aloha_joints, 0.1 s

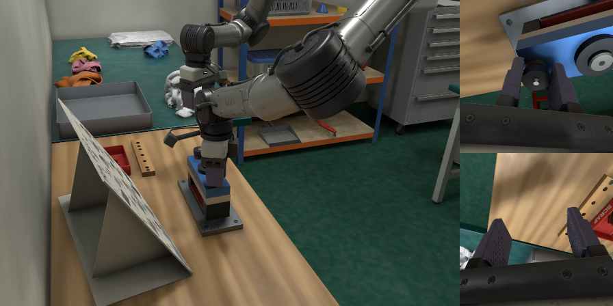R joints -9 40 -22 127 32 -99 103, 289 -276 189, 0 0 -100, 91 42 0, 70. L joints 60 19 -110 96 56 -67 -124, 378 34 125, 0 0 -100, -55 -84 0, 32. Torso joints 577. Base. Camera 746 820 633, -40 -79 -46, -89 45 2
[1.045, 0.327, -1.916, 1.672, 0.975, -1.164, -2.161, 0.34, -0.155, 0.696, -0.383, 2.215, 0.563, -1.721, 1.803, 0.74, 0.577, 0.000, 0.000, 0.000]

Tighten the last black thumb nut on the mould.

[1.089, 0.313, -1.976, 1.673, 1.001, -1.122, -2.436, 0.22, -0.155, 0.695, -0.384, 2.215, 0.563, -1.721, 1.803, 0.74, 0.577, 0.000, 0.000, 0.000]
